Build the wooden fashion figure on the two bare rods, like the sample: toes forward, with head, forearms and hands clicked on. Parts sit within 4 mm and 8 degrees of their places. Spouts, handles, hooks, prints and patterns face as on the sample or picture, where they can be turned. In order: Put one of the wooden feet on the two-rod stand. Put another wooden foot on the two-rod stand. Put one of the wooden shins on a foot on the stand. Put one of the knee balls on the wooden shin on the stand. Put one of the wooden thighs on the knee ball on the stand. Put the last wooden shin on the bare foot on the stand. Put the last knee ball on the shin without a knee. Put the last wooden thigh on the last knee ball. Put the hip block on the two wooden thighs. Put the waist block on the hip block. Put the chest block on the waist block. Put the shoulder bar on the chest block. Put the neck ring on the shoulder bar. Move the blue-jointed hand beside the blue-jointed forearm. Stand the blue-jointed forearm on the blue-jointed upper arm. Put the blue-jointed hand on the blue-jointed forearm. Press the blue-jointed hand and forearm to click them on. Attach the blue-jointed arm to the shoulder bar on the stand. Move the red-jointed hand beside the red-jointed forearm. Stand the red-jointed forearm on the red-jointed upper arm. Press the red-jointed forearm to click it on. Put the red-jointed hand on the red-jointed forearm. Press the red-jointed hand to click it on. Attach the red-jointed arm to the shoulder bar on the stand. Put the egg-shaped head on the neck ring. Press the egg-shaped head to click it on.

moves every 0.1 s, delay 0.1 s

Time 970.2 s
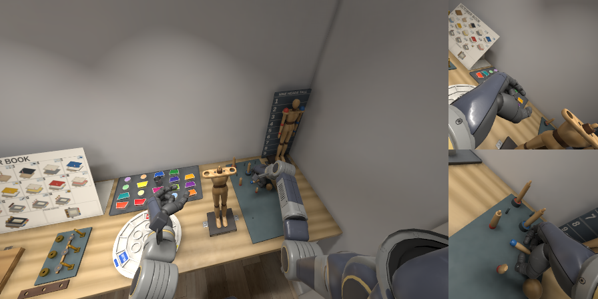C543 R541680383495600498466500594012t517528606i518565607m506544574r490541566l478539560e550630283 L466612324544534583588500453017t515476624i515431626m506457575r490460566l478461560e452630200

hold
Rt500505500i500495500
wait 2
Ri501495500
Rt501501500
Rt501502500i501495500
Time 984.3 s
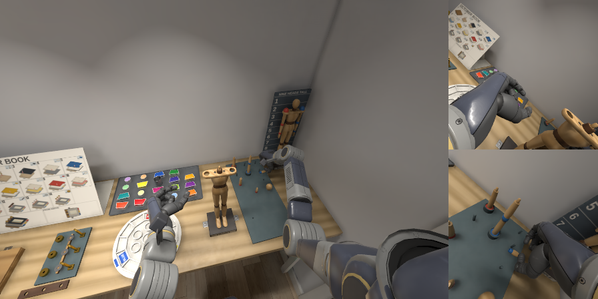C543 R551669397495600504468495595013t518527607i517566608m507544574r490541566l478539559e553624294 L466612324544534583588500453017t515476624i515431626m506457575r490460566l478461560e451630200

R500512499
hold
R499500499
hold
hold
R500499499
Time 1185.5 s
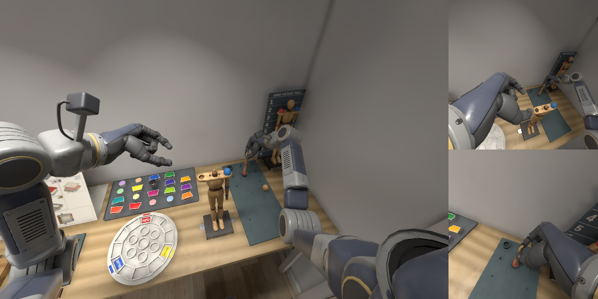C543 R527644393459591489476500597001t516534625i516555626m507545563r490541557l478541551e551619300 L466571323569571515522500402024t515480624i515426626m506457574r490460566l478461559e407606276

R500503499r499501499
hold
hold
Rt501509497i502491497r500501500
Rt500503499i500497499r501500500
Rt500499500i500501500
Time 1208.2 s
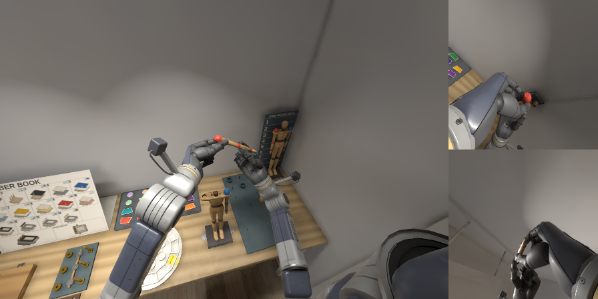C543 R514590349450415484469500595009t515530625i516564625m507545563r490543556l478542551e545636253 L498579343581498559554462425003t515465624i516440625m507455563r490459556l478458551e439631256

Rm500499507r500499503l501498506
Rm500500506r500500502
Rm499500506r500501504
Rr500500504l500500502
R499504498
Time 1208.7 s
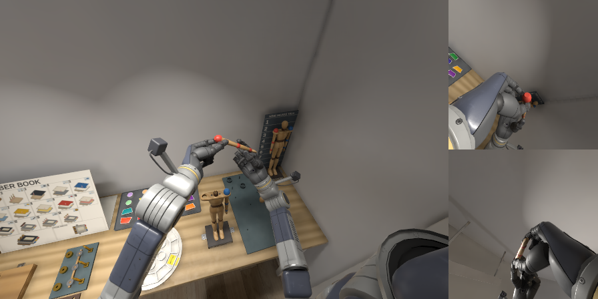C543 R514590349450415484469500595025t515519625i515574625m507543572r490541562l479539558e545636253 L498579343581498559554462425003t515465624i516440625m507455563r490457556l478458551e439631256

R499512498m500500501l500500501
R499523499500500498500r500499501
R500534500501500496500r500499501
R504538502503500491500
R508535505505501486500r500500501
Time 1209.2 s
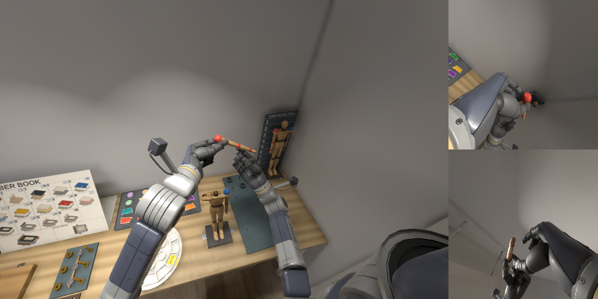C543 R514600349448416484469501595025t515519625i515575625m506544574r490540565l478539559e545636254 L498579343581498559554462425003t515465624i516440625m507455563r490457556l478458551e439631256

R510531507505501483500 L499500498500501501500
R511529508505500483500 L497500497500502504500
R511527507505500483500 L495500495500504508500
R510524507505500482500 L493499493500506512500
R510522506505500482500 L492500492500508515500
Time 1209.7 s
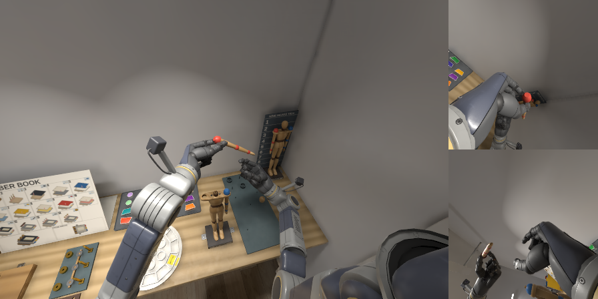C543 R518619353426437478471501596025t515519625i515575625m506544574r490540566l478539559e542635266 L496580342583504556553465423003t515465624i516440625m507455563r490457556l478458551e437631257

R509520506505500482500 L491500491499508516500
R509518506505501482500 L491500491499508516500
R509515506506501482500 L491500492500508516500
R509514506506500482500 L491500492500509516500
R508513505505500483500 L492500491499509516500
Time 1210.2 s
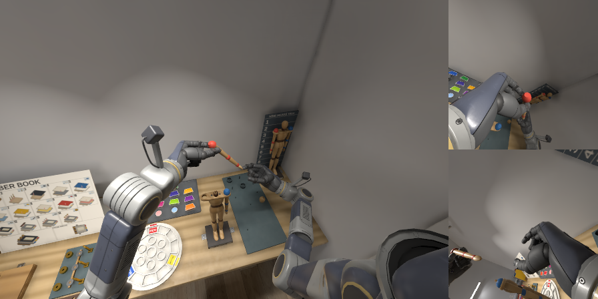C543 R523631356409467474472502596025t515519625i515575625m506544574r490540566l478539559e545633276 L492581337585529543549480415003t515465624i516440625m507455563r490457556l478458551e431627263

R508512505505500483500 L492500491499508516500e484486516
R508511505505500482500 L492500492500508516500e484485516
R509511506505501482500 L492500492500508516500e485485516
R508511505505501482500 L492500491499508516500
R508511505505500482500 L492500491499509516500
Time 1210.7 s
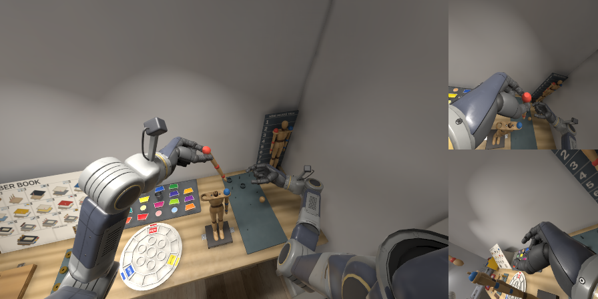C543 R528640360404501473473502596025t515519625i515575625m506544574r490540566l478539559e549631281 L488582333579554529540493408003t515465624i516440625m507455563r490457556l478458551e424620271

R507511505505500483500 L493500492499509516500
R507511505505501483500 L493503492500508515500
R507511505505501482500 L493506492500507514500
R507512505505500482500 L495510493500505511500
R507512504505500483500 L498513496500503506500
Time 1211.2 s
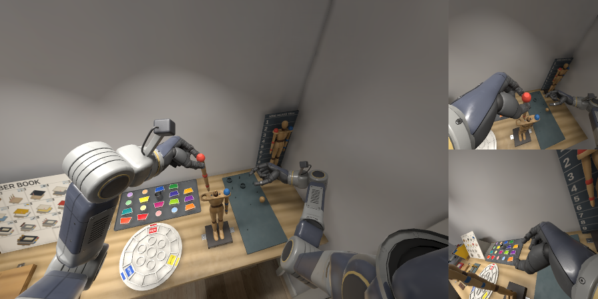C543 R532648363410535475474502597025t515519625i515575625m506544574r490540566l478539559e551630283 L483585328563576518526501403003t515465624i516440625m507455563r490457556l478458551e418612277

R508513505505500483500 L499512498
R509514505505500483500
R512516505505501483500
R515518505505501482500
R518521504505500482500
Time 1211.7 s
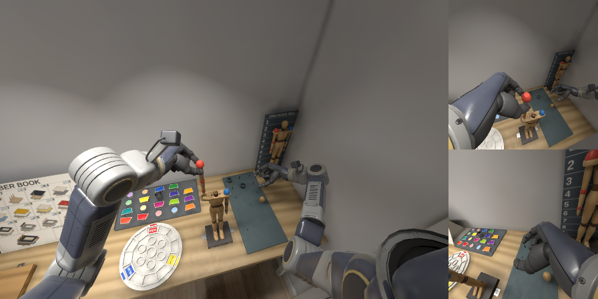C543 R538657367426564480475501597025t515519625i515575625m506544574r490540566l478539559e552630283 L482589328559579516523502403003t515465624i516440625m507455563r490457556l478458551e418614275

R522525505506500483500
R526530504505500483500
R528534504505501484500
R522537503504501486500
R508539500503500490500 L500500498
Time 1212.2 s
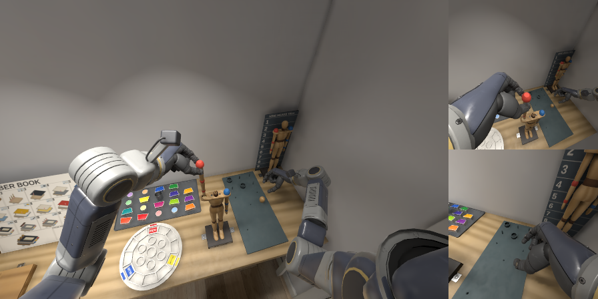C543 R552673370450586488476500597025t515519625i515575625m506544574r490540566l478539559e554630282 L482589328559579516523502403003t515465624i516440625m507455563r490457556l478458551e418614275

R498534498502500494500
R494525497
R495514497
hold
hold
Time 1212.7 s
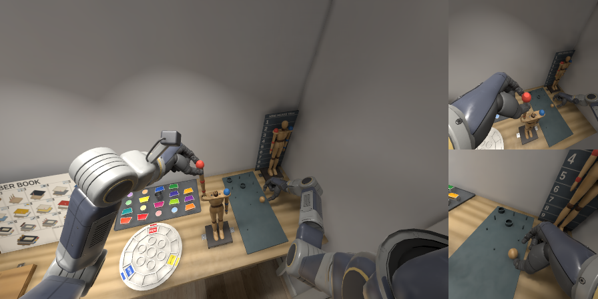C543 R553689370459591490476500597025t515519625i515575625m506544574r490540566l478539559e554630281 L482589327559579516523502403003t515465624i516440625m507455563r490457556l478458551e418614275

R499499499
hold
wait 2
L499500499
L499502500
L499504500
